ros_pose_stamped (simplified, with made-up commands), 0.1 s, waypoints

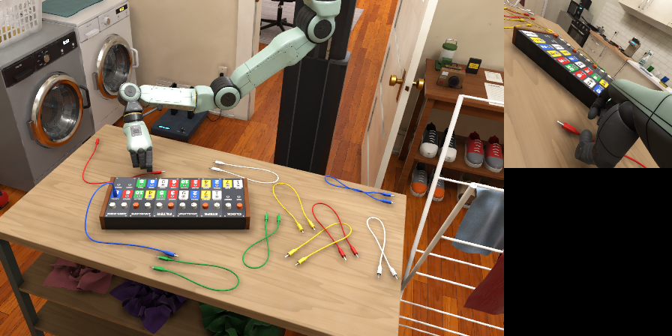R 570 -434 33, 6 14 -99, 84 53 13, 13, tips 23 34 128, 24 78 130, 8 52 90, -14 48 79. Base. Camera 1662 220 993, -77 -20 -60, -30 95 6
pose: {position: {x: 0.5697, y: -0.4339, z: 0.0329}, orientation: {x: -0.478, y: -0.875, z: -0.079, w: 0.006}}
gripper: {position: 0.0126}
thumb: {thumb_x: 0.0226, thumb_y: 0.0338, thumb_z: 0.1284}
index: {index_x: 0.0235, index_y: 0.0785, index_z: 0.1304}
middle: {middle_x: 0.0081, middle_y: 0.0524, middle_z: 0.0895}
ring: {ring_x: -0.0137, ring_y: 0.0483, ring_z: 0.0794}
base: {forward: 0.0000, left: 0.0000, turn_left: 0.000}

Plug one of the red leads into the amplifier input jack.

pose: {position: {x: 0.5671, y: -0.4314, z: 0.0283}, orientation: {x: -0.481, y: -0.873, z: -0.076, w: 0.007}}
gripper: {position: 0.0127}
thumb: {thumb_x: 0.0226, thumb_y: 0.0329, thumb_z: 0.1289}
index: {index_x: 0.0242, index_y: 0.0777, index_z: 0.1304}
middle: {middle_x: 0.0082, middle_y: 0.0528, middle_z: 0.0887}
ring: {ring_x: -0.0137, ring_y: 0.0484, ring_z: 0.0785}
base: {forward: 0.0001, left: 0.0000, turn_left: 0.000}
